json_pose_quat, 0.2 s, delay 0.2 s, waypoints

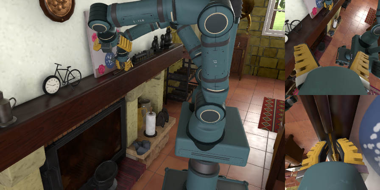R 571 -316 1080, 3 -31 -95, 97 -21 10, 21. L 447 184 1320, 8 -76 -65, -99 -11 1, 87. Camera 132 1026 1523, 21 -89 -41, -97 -23 1
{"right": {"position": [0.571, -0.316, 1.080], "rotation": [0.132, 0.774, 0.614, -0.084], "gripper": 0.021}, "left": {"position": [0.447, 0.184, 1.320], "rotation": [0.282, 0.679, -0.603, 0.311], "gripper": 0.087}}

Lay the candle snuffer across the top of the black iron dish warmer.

{"right": {"rotation": [0.134, 0.776, 0.611, -0.080], "gripper": 0.000}}
